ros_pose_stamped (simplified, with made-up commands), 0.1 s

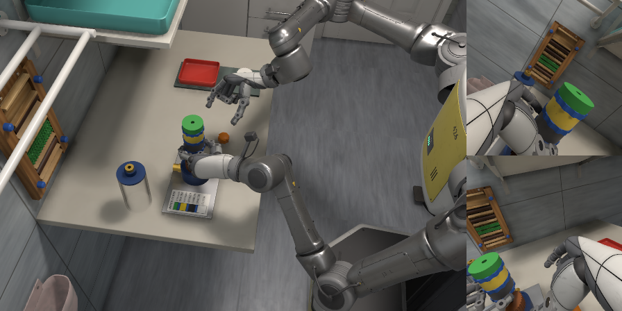R 678 -51 189, 36 61 -71, 86 -52 -2, 50, tips 11 6 134, 16 96 136, 7 47 80, -11 43 72. L 729 52 149, 53 -76 -38, -81 -58 2, 33, tips 13 -16 134, 16 -82 135, 7 -48 68, -11 -47 60. Camera 500 747 1033, 11 -61 -79, -98 -21 3
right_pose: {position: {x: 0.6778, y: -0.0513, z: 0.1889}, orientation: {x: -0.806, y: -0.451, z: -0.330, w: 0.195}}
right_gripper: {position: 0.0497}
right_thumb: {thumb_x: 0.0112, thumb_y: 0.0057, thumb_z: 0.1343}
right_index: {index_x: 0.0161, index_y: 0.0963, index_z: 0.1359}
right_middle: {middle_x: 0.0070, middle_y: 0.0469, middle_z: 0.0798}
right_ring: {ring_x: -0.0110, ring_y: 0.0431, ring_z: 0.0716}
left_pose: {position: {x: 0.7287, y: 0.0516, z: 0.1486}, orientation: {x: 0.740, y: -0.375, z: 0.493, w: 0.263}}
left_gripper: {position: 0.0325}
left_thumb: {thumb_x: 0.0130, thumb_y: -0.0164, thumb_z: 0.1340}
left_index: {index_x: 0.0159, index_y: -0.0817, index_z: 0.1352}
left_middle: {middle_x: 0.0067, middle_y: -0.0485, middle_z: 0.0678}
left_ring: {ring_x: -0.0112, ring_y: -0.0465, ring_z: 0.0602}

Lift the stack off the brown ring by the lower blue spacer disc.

right_pose: {position: {x: 0.6777, y: -0.0512, z: 0.1889}, orientation: {x: -0.806, y: -0.451, z: -0.330, w: 0.195}}
right_gripper: {position: 0.0494}
right_thumb: {thumb_x: 0.0108, thumb_y: 0.0058, thumb_z: 0.1343}
right_index: {index_x: 0.0162, index_y: 0.0965, index_z: 0.1358}
right_middle: {middle_x: 0.0070, middle_y: 0.0469, middle_z: 0.0799}
right_ring: {ring_x: -0.0110, ring_y: 0.0431, ring_z: 0.0713}
left_pose: {position: {x: 0.7285, y: 0.0512, z: 0.1748}, orientation: {x: 0.740, y: -0.375, z: 0.493, w: 0.262}}
left_gripper: {position: 0.0171}
left_thumb: {thumb_x: 0.0139, thumb_y: -0.0393, thumb_z: 0.1299}
left_index: {index_x: 0.0184, index_y: -0.0606, index_z: 0.1309}
left_middle: {middle_x: 0.0068, middle_y: -0.0479, middle_z: 0.0682}
left_ring: {ring_x: -0.0111, ring_y: -0.0457, ring_z: 0.0607}
